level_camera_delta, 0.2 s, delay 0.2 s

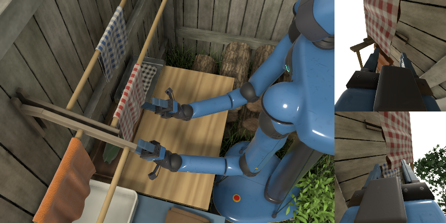R -125 1073 714, -68 -70 -22, 74 -64 -21, 60. L -176 1082 534, -65 -76 3, -74 64 21, 60. Base. Camera 1423, -4 85 53, 100 5 0

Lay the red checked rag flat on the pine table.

R503481503 L500483497 B500500500
